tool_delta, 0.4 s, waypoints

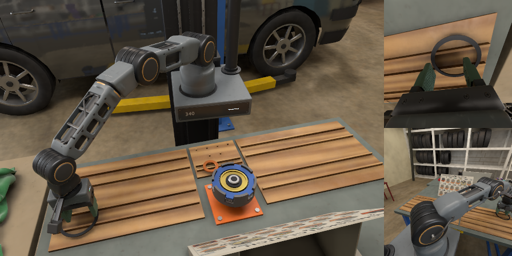R -341 629 409, 1 100 0, -98 1 -21, 60. Base. Camera 673, -3 64 77, 100 5 0

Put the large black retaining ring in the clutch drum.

R499517505499501501501 B500500500
